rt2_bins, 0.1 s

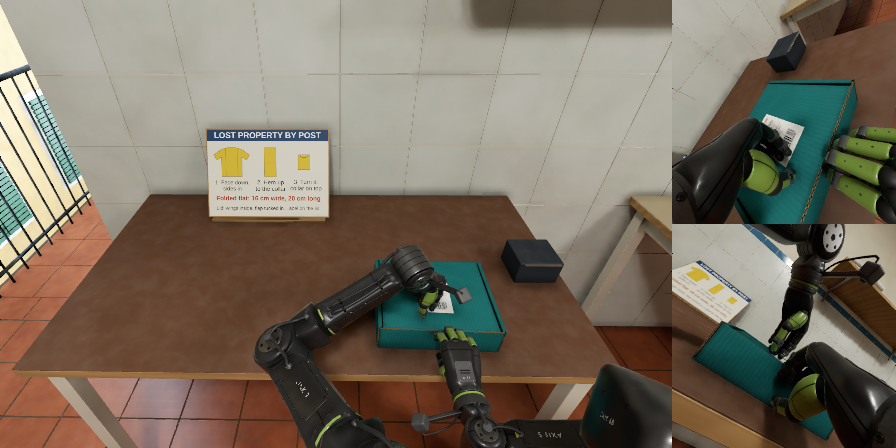R 426 191 848, 70 30 -64, 59 24 77, 25, tips 15 27 124, 21 67 125, 4 66 125, -13 67 121, -28 69 109. L 489 240 888, -5 2 -100, -96 27 5, 17, tips 15 -31 124, 21 -63 126, 4 -63 125, -13 -64 122, -28 -66 109. Base. Camera -127 211 1572, 74 31 -60, 39 -92 -1

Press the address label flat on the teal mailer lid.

0 128 128 128 128 128 128 189 128 128 128 128 128 128 128 128 128 128 128 128 128 128 128 125 127 128 128 128 128 207 128 128 128 128 128 128 128 128 128 128 128 128 128 128 128 128 128 128
